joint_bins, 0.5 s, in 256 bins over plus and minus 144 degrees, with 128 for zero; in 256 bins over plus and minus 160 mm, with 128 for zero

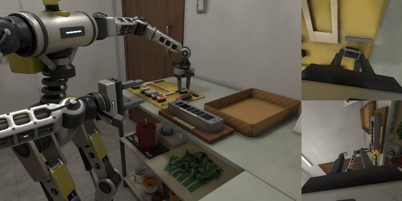R joints 17 60 -51 133 -10 2 -31, 358 -44 1029, 46 89 0, 0 0 -100, 48. L joints 89 80 -121 71 -78 60 125, 358 587 837, 0 0 -100, 68 74 0, 48. Torso joints 443. Base. Camera 611 -598 1246, -34 86 -37, 93 36 -2

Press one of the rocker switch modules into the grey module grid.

128 128 128 128 128 128 128 112 132 131 131 134 123 134 119 88 128 128 128 128
